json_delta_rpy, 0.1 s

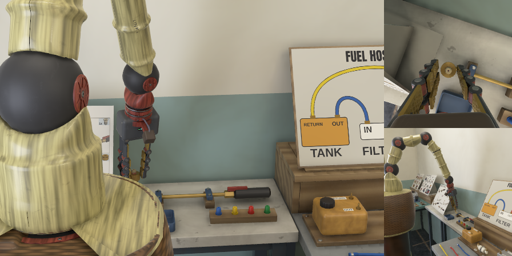R 591 -74 102, 24 11 -96, 42 -91 0, 34. Camera -774 -200 748, 93 -1 -36, -2 -100 -1

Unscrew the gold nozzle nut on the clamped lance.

{"arm": {"position": {"x": 0.4, "y": -0.2, "z": -0.1}, "rotation": {"roll": 0.0, "pitch": 0.0, "yaw": 0.7}, "grip": 0.00}}
